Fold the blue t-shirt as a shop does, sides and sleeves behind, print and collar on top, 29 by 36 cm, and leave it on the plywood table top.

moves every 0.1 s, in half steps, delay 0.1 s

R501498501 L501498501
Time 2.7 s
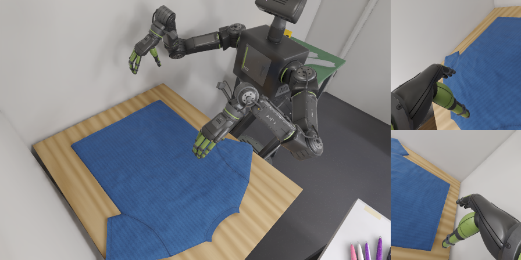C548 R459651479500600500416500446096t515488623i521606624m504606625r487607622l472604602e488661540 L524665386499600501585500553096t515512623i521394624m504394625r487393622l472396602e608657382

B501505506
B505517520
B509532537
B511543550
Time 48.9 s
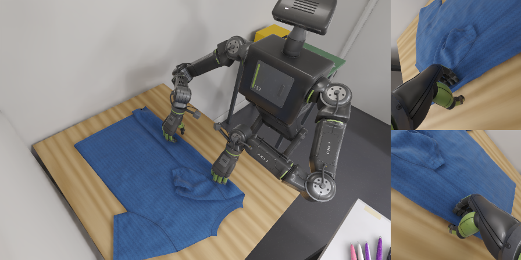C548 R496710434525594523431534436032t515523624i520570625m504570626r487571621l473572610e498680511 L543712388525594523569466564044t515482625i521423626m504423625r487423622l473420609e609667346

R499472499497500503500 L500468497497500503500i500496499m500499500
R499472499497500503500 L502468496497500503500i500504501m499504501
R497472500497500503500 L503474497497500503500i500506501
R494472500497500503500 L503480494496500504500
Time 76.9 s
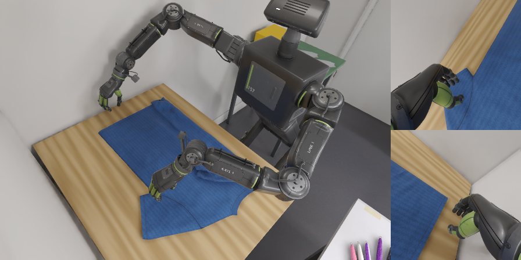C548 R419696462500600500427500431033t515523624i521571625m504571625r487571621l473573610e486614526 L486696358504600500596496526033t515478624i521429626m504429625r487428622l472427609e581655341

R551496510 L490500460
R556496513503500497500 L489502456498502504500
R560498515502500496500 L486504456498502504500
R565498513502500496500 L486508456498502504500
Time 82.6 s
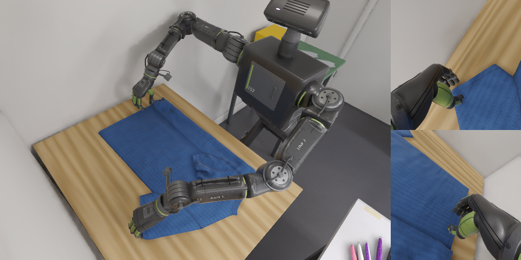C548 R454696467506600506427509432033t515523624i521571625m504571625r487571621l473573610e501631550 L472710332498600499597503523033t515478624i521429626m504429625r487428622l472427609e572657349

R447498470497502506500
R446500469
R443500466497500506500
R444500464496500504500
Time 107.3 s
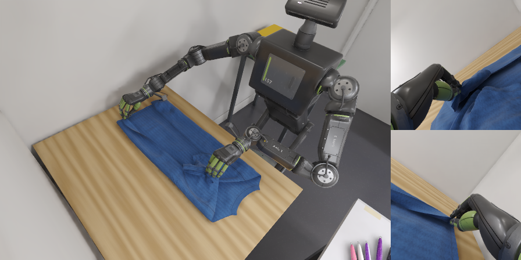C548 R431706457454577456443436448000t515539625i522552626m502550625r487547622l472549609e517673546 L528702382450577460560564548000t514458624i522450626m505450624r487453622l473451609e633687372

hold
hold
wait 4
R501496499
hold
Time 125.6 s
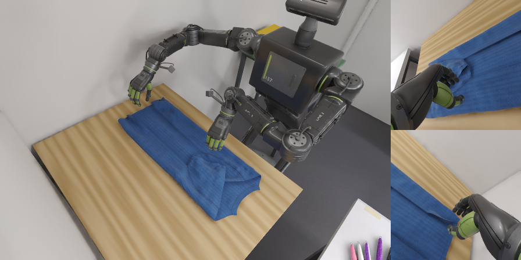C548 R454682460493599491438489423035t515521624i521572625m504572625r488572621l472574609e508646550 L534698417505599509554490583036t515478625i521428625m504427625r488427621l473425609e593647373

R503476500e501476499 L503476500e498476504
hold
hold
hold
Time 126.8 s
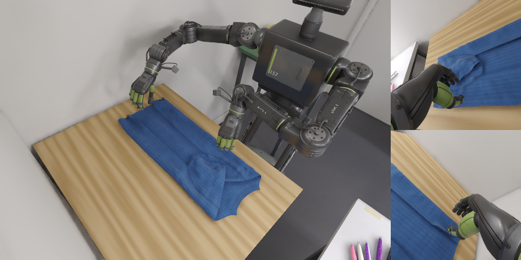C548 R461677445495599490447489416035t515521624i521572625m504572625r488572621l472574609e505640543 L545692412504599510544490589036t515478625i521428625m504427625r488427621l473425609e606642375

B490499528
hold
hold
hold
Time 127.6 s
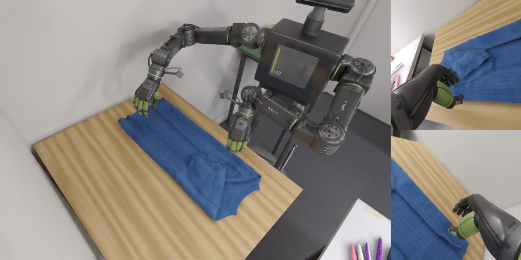C548 R465677437495599490453489412035t515521624i521572625m504572625r488572621l472574609e502640536 L552692410503599510538490592036t515478625i521428625m504427625r488427621l473425609e618642377

hold
hold
hold
R512496486t500504500i500495500m500495500r500496500l500496500 L509498497500502500500t500495500i500505500m500505500r500504500l500505500
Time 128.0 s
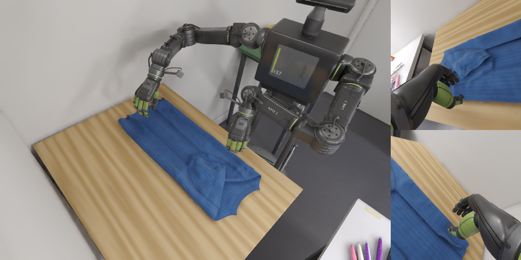C548 R465677437495599490453489412035t515521624i521572625m504572625r488572621l472574609e502640536 L552692410503599510538490592036t515478625i521428625m504427625r488427621l473425609e618642377

R522498474500502500500 L513498493499504501500
R528500463501502499500t500504500 L516498488499504501500t500495499i500502500m500501500r500504500
R530498458503502500500t500509499i500496499 L516498488499506501500t501484496i500507498m500503499
R531498457503502500500t500501500i500499500 L519498488499506501500t499500500i500501500m500501500
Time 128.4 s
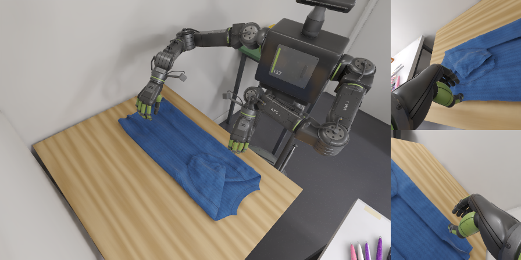C548 R468677433496599490452489413027t515525624i521567625m504567625r488569621l472570609e501644531 L554692409503600509540490591027t515474625i521432625m504432625r488431621l473430609e620642376

R534502454t500507498i500495499m500498499 L519498488499506501500
R537502452501502499500t500497500i500502500m500501500 L519500488499506501500t499508502
R538502447504504499500t500497501m500501501 L519500488497508500500
R540504443i500503501m500501501 L522500485497508500500
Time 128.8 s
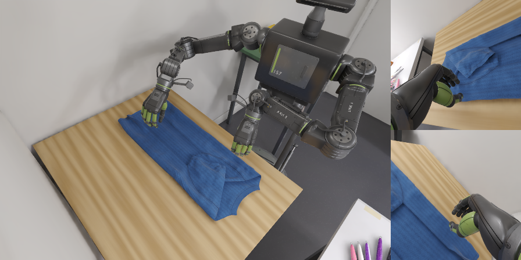C548 R476678421496600492450492414021t515530623i521565625m504567625r488568621l472570609e500650521 L557693405503600508545492589025t514473625i521433625m504432625r488432621l473430609e625642373

R541506442501502499500 L522500485497508503500
R544506442501502499500 L522500485497508503500
R546506441503504500500 L522500485499508501500
R547508436503504500500 L520502486499510501500
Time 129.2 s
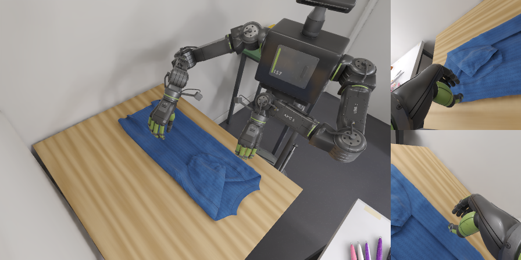C548 R483680410497600494449494414026t515526625i521567626m504567626r488568621l472570609e501655507 L561693402502600505550494587026t514474625i521433625m504432625r488432621l473430609e630641370

R547510433504504499500 L522502485497510503500
R547510433504504499500 L522502485496510501500e527490488
R549508435503504500500 L522502485497508500500e526490489
R550510434501504499500 L519504488499508501500e529494490
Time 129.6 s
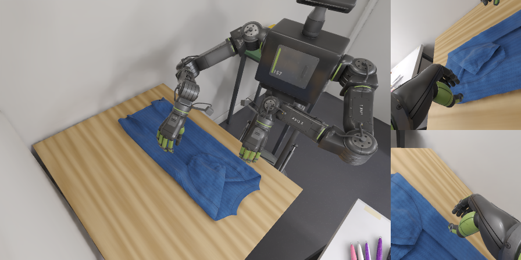C548 R494682394499600498445497416026t515526625i521567626m504567626r488568621l472570609e504659490 L565694398501600503557497582026t514474625i521433625m504432625r488432621l473430609e637640367

R550512434501504499500 L520504486497510503500
R550512434503502500500 L519504488497510503500
R549512435503504500500e530494430 L519504488497510503500
R549512435 L517504489496510501500
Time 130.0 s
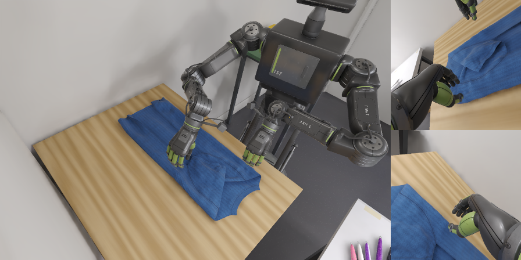C548 R505686379500600500443500418026t515526625i521567626m504567626r488568621l472570609e510660475 L569695395500600501562499578026t514474625i521433625m504432625r488432621l473430609e643639365

R550512436500506500500 L516504491496508501500
R551512435500506500500 L513506490499508501500
R549512438500506500500 L514508492499508501500
R547516442 L514510492499506501500
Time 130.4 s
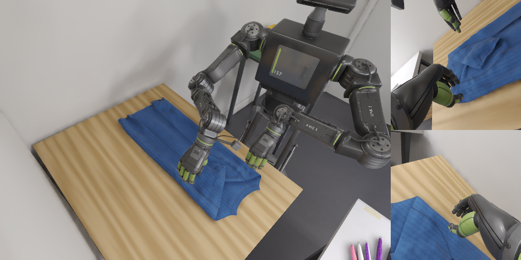C548 R515689365500600501440501420026t515526625i521567626m504567626r488568621l472570609e518659460 L572697393499600499567501574026t514474625i521433625m504432625r488432621l473430609e649639364

R544518448499504501500 L513512493499506501500
R538518453499506501500 L510514493499504501500
R534520460500506500500 L509518495499504501500
R528522468 L509520497499504501500
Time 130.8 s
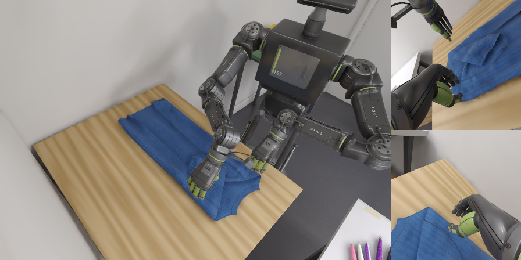C548 R524693353501600502437502423026t515526625i521567626m504567626r488568621l472570609e529657449 L575700391498600498570503571026t514474625i521433625m504432625r488432621l473430609e654640364

R523524475500502500500 L509518497499504501500
R519530479500502500500e526486478 L506516497
R516536485499502499500e519484479 L504516499499502501500
R512536489500502497500e519484482 L504516499
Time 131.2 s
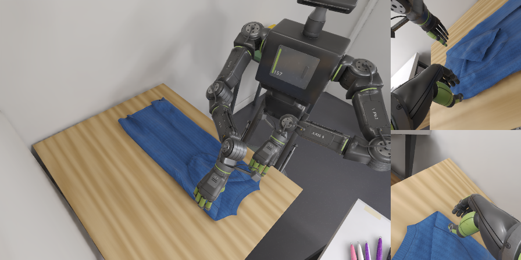C548 R529700347501600502435503424026t515526625i521567626m504567626r488568621l472570609e536655442 L576704389497600497572504569026t514474625i521433625m504432625r488432621l473430609e657642364

R509532492500502500500e517486484 L504512499499502501500
R504518496500502500500 L503506500
hold
hold
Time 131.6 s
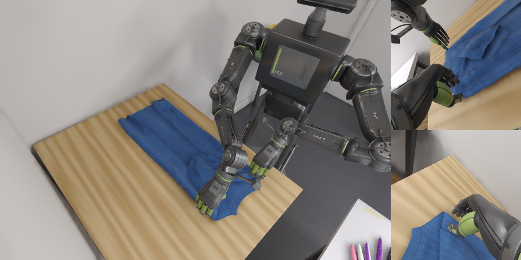C548 R531706345502600503435503424026t515526625i521567626m504567626r488568621l472570609e539652440 L577707389496600497573505568026t514474625i521433625m504432625r488432621l473430609e659643364

hold
hold
hold
R498498504 L497498503
R498498507 L496498504
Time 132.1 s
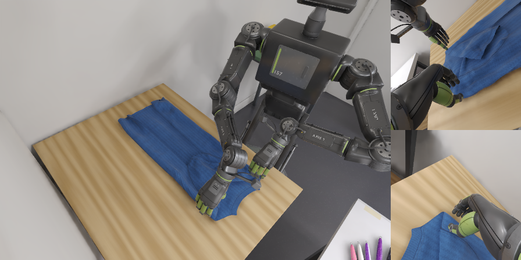C548 R531706345502600503434504425026t515526625i521567626m504567626r488568621l472570609e539652440 L577707389496600497573505568026t514474625i521433625m504432625r488432621l473430609e659643364

hold
hold
hold
hold
R500500503 L501502501
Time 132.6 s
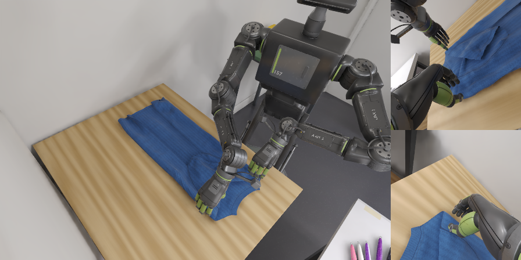C548 R531706345502600503434504425026t515526625i521567626m504567626r488568621l472570609e539652440 L576707389496600497573505568026t514474625i521433625m504432625r488432621l473430609e658643364

R500504503 L500506503
R500508503e502494496 L500510503
R500508503e500492497 L500510503e494500500
R497506503e503496497 L500510503499500499500
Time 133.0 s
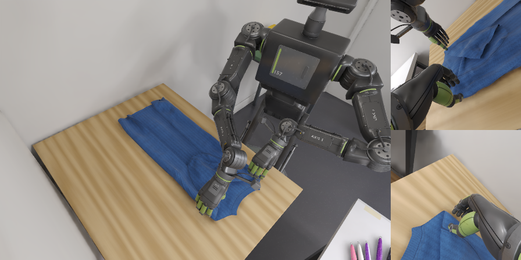C548 R531708345502600503435504425026t515526625i521567626m504567626r488568621l472570609e539652440 L576709389496600497573505568026t514474625i521433625m504432625r488432621l473430609e658644365

R500508503e506496497 L499508501
R501510504e504498499 L499510501
R500508503e504496499 L501510501
R500508503 L500510503
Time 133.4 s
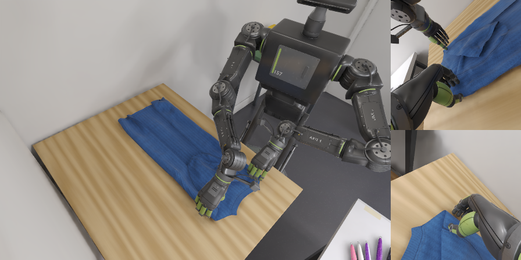C548 R531710345502600503435504424026t515526625i521567626m504567626r488568621l472570609e539652439 L576712389497600496573505568026t514474625i521433625m504432625r488432621l473430609e657645365

R500506503 L500508503
R501508504 L500508503
R501506504e501496499 L500506503
Re501494499
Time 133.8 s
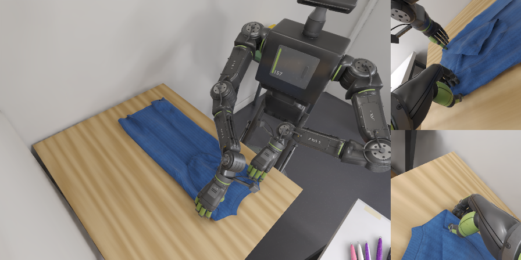C548 R531713345502600503435504424026t515526625i521567626m504567626r488568621l472570609e540652439 L576714389497600497573505568026t514474625i521433625m504432625r488432621l473430609e657646365

L500500503
hold
R500498503
hold
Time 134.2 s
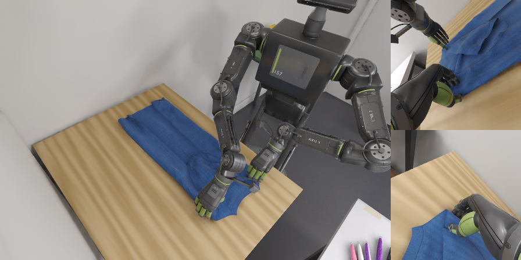C548 R531713345502600503435504425026t515526625i521567626m504567626r488568621l472570609e540651439 L576714389497600497573505568026t514474625i521433625m504432625r488432621l473430609e657646365

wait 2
R500500503 L499500501
R501502504 L499504501
R501504504 L500506503
R500504503 L500504503
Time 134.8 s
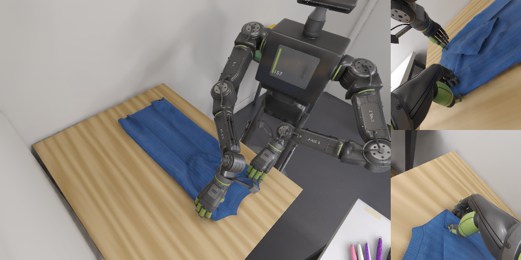C548 R531713345502600503435504424026t515526625i521567626m504567626r488568621l472570609e540651439 L576715389496600496573505568026t514474625i521433625m504433625r488432621l473430609e657647365

R500504503 L501506501i500499500
R498504504
R498506504 Lt501500499i500498500
L500504503
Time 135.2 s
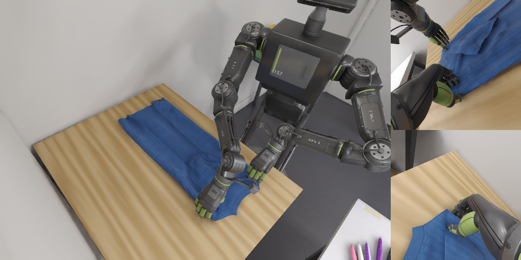C548 R531714345502600503435504424026t515526624i521567626m504567626r488568621l472570609e541651439 L576715389496600496573506568025t515474625i521434625m504433625r488432621l473430609e657647365

hold
hold
Lt500499500r500505500l500505500
R498504504503500497500 L501504501500500500500t501492499i500502500m500502500
R497504503507500493500 Lt501486497i500506499m500504499
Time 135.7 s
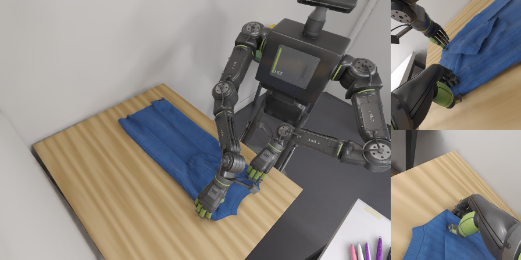C548 R531714345502600503435504424026t515526624i521567626m504567626r488568621l472570609e541651438 L576715389496600496573506568025t515474624i521433625m504433625r488432621l473430609e657647366

R497504503507500493500 L500504503500500500500t501486497i500507499m500504499r500502500l500502500
L501506504t500492498i500505499r500503500l500502500
Ri500501500 L504506504499500499500t499500500i500502500m500502500l500503500
Lt500504501r500503500
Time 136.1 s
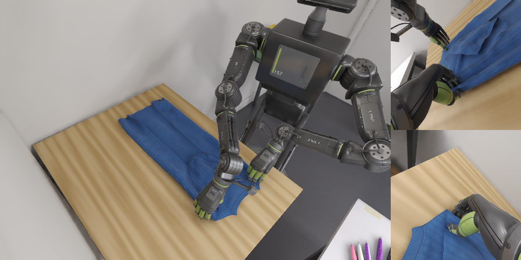C548 R531714345506600507435509424026t515526625i521566625m504567626r488568621l472570609e544649436 L576715389495600496573507568009t516461621i521437624m504436624r488438621l472436609e658647366

Lt500505502i500500501l500502500
Lt500505502
Ri500502500 Ll500501500
Rt500501499 L503506503m500501501r500502500l500501500
